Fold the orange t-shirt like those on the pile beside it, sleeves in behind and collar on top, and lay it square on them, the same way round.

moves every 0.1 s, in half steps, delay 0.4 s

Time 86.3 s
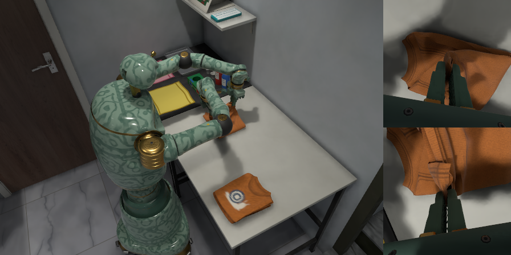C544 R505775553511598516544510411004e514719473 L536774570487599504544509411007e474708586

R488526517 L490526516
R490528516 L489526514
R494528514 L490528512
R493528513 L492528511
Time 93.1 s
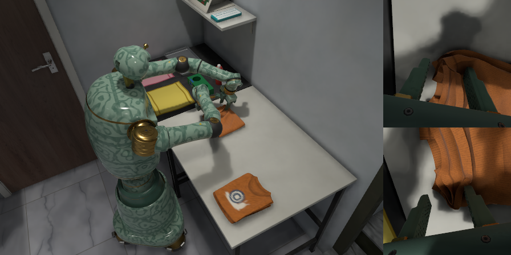C544 R496791573507595530543524413048e504734485 L525790587478596516543524413048e469718592

R490498521 L490500521
R489496519 L489496519
R490492516500500500503 L491492518497500499500
R493484513495500498500 L494484514494500496500
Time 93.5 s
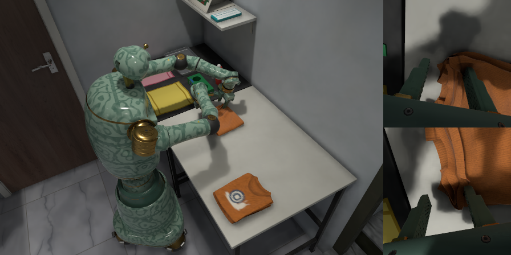C544 R494791578507595530543524413048e501734489 L522791592478596516543524413048e467717598

R493478508489500496503 L498476510490500494506
R496472500484500495500 L503470501486500489500
R496470493481500494500 L504470496485500487500
R498478492487500495500 L504480496489500492500
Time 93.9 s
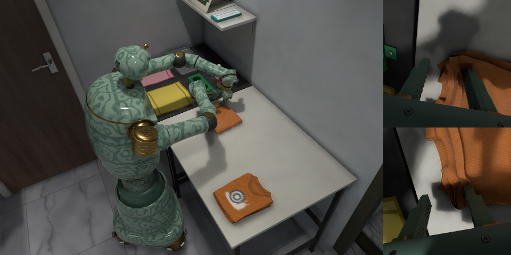C544 R492791582507595530543524413051e499733493 L520790596478596515543524413048e465716602

L501492497
hold
hold
hold
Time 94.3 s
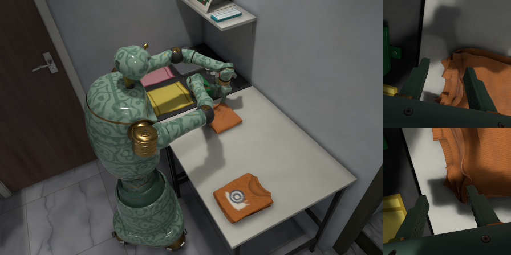C544 R491786582511598519544513411054e496726500 L521785597485599506544513411048e461713609

hold
hold
hold
hold
B500496500
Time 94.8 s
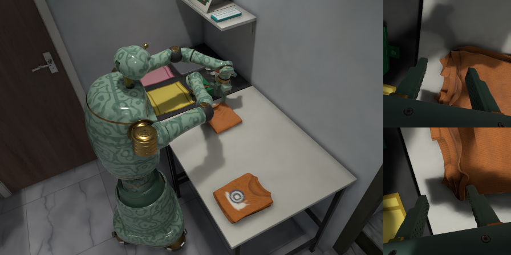C544 R491785582511598517544510411054e496725500 L521784597486599505544510411054e460713610

B502485500
B503469500
B504456500
B505450500
B506450500
B505455500
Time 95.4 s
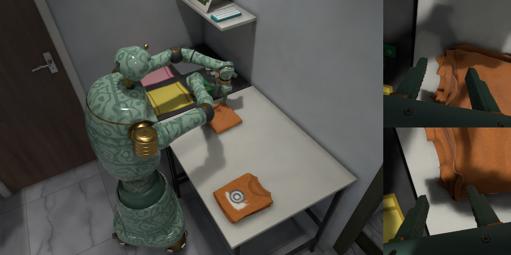C544 R492785579512598517544510411054e497725498 L523784593486599504544510411054e461713607

B503466500
B502482500
hold
hold
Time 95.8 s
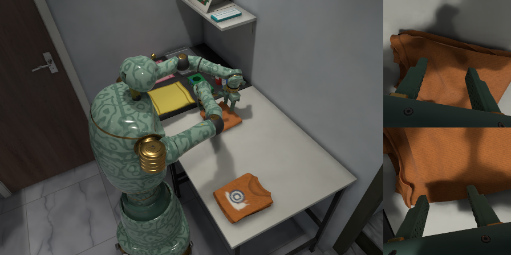C544 R502785559512598517544510411054e506725480 L532784574486599505544510411054e470713589

hold
hold
R504498489 L504498489
R508500480500498500500 L510500484500498500500
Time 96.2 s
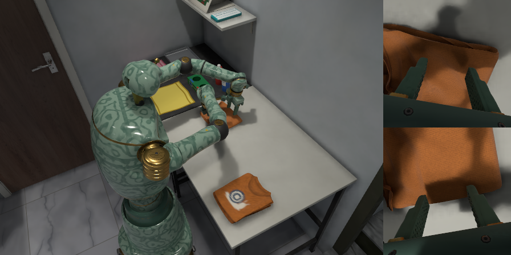C544 R505785553511598517544510411054e510725471 L535784568486599505544510411054e474713581

R514502471 L514502475
R519502466500496500503 L518502469502498499503
R518506464498496501500 L518506469501496497500
R516510465499496503500 L517510471
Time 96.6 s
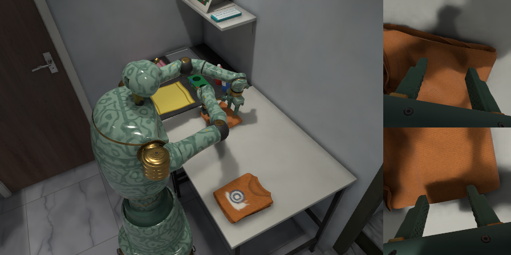C544 R506785551512598517544510411054e510725471 L536784566486599504544510411054e474713580

R515516468 L518514473500498500500
R516518470498498501500 L516516474500498500500
R514516475498496501500 L513516478
R509514482 L510516484499498498500
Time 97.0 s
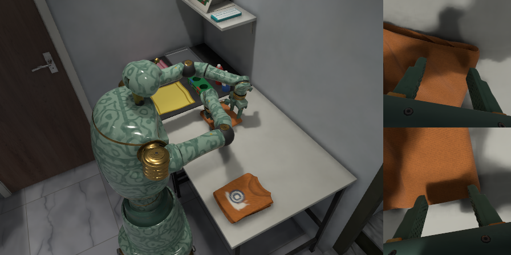C544 R509786544511598517546510412057e515725464 L540785560487599504547510412057e478714575

R504518489 L504518491
R502522495 L501520497
R499520498 L499520498
R500516500 L500518500
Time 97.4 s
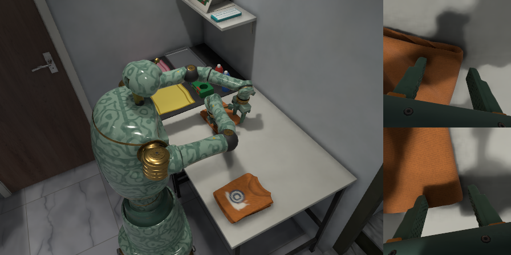C544 R513789539509598517548511413057e518727458 L543789555486599504548510413057e481717568

R500514500 L500514500
R498512501 L498512501
R498508501 L498508501
R499506498 L500506500
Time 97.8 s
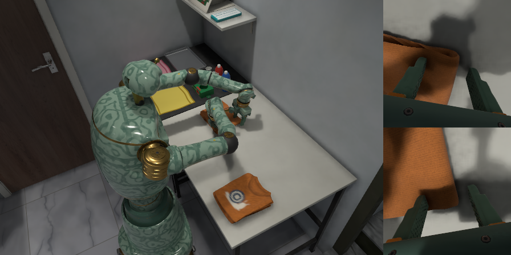C544 R513794538509598517548510413057e519730457 L543793555487599504548510413057e482720566

R499506498 L499506498
L500506500500500500500
hold
hold
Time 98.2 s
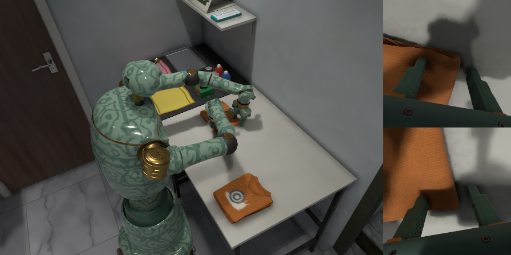C544 R513796538509598517548511413057e518731457 L543795555487599504548510413057e482722565

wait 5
R498506501500500500495 L497504504500500500495
R496504504501500502489 L496504504503500501488
R495506507 L495504507
R496506506501500502494 L496504506501500502494
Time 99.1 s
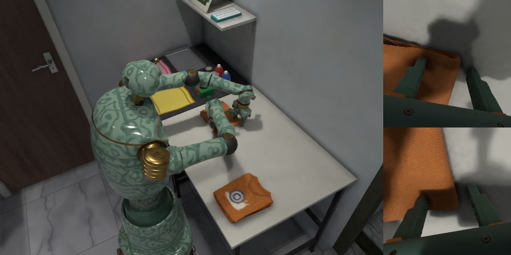C544 R513796538509598517548511413057e518731457 L544795555487599504548510413057e482722565

R495504507503500501500 L495504507
R496504504503500501492 L496506506501500502492
R496504506 L496504509503500501500
R496506506501500502495 L495504507503500501495
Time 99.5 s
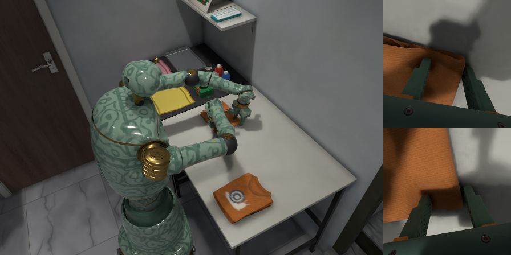C544 R513796539509598519548512413040e518732457 L543795556486599506548512413040e482721565

R495506507 L496506509503500501500
R496504504504500503493 L496506506504500503493
R496504506 L495504507504500503500
R496506506504500503493 L495504507504500503493
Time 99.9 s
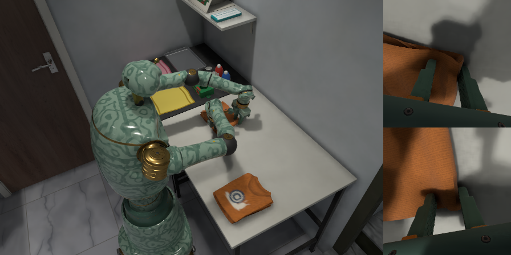C544 R512796540508598521548514413027e518732457 L542795557485599508548514413027e482721565

R495504507 L496504509
R496504504501500502493 L496506509501500502492
R495504507 L495504512501500502492
R496506509501500502495 L495504512503500501500
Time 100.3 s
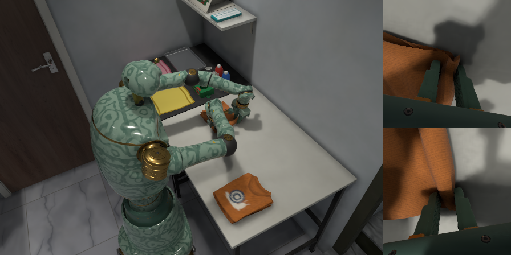C544 R511795542506597523548517414015e517733457 L542795558484598510548517414015e482721565

R495504507500500500495 L496504509
R496506504500500500500 L497504508
R497506504
hold
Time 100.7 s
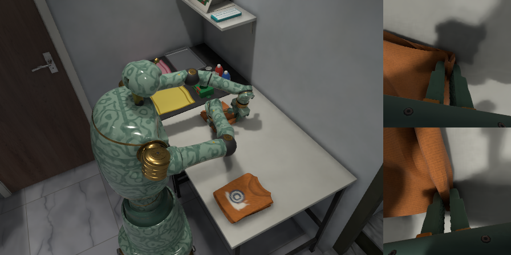C544 R511795543505597524547519414007e517733457 L541794559483598512548519414008e482721565

hold
R497496504 L498494505
R496484504 L496482506497500499500
R494474505497498499500 L497474508
R492468506 L497468508
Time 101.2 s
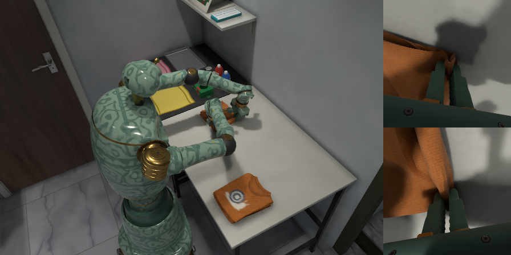C544 R510795543506597525547519414007e517734458 L540794560483598512548519414008e482720566

R495464507497500499500 L496464506497500499500
R495462507496500497500 L496462506496500497500
R493460508496500497500 L496458509496500497500
R491456509497500499500 L494456510
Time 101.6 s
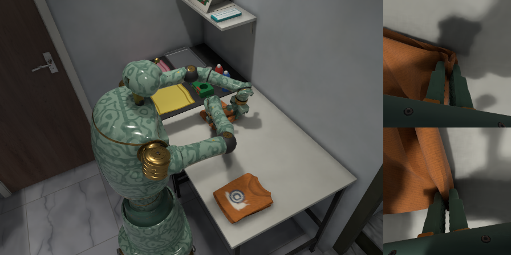C544 R510791544506597524548518414007e517731459 L540790562483598511548518414008e481718569

R494454510496500500500 L495454512496498497500
R492454511495500498500 L495454512
R490452512496500497500 L493452513496500497500
R492450511496500497500 L493450513495500498500
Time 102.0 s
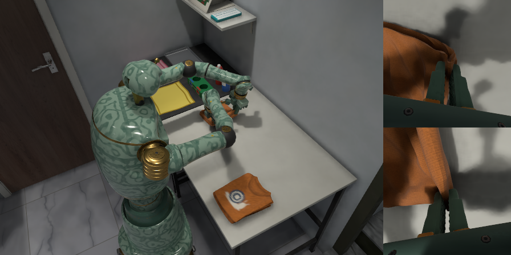C544 R509783546507597522548516414007e517726462 L539782563484598509548515414008e479713573

R492448511496500497500 L493448513
R492450511496500497500 L494448510497500499500
R493450508496500500500 L494450510496500497500
R495448507495500498500 L494448510495500498500
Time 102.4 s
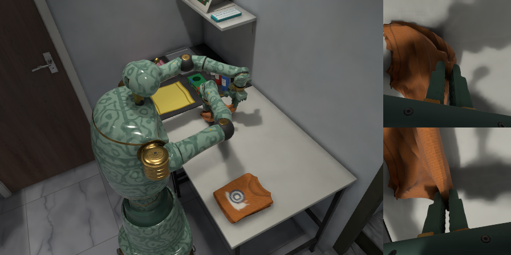C544 R507773549509598519548512413007e515718466 L538772566486599506548512413008e476707577

R494446510 L496448509495500498500
R495448507496500497500 L496448506496500497500
R496450504496500497500 L498448505496500497500
R497452504496500497500 L497450504
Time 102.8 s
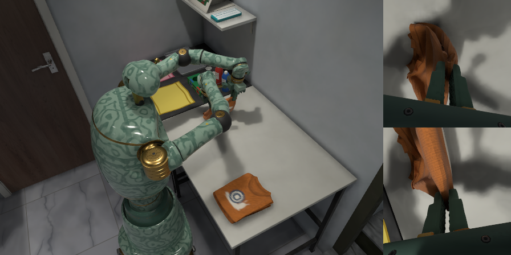C544 R506762551510598516548509413007e513710469 L536761568488599503549509413008e473701581

R496452502 L497454504497500499500
R496454500497500499500 L499454503496500497500
R498456501496500497500 L500456500496500497500
R497460499495500498500 L500460500496500497500
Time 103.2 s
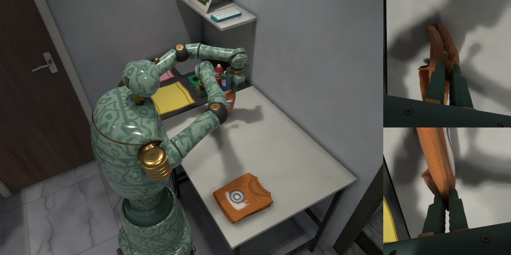C544 R505751552512598513549506413007e509702473 L536750569489599500549505413008e471695582

R499462498 L500462500
R499464498497500499500 L500464500497500499500
R499468498 L501468497
R499474498497500499500 L499474498499500498500
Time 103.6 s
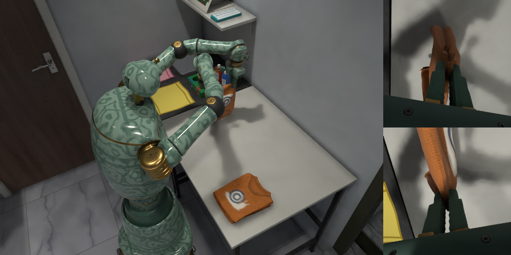C544 R505742553513599511549503413007e506695474 L535741570491600498549502413008e469690582

R499484498 L499486498
hold
hold
L500498500
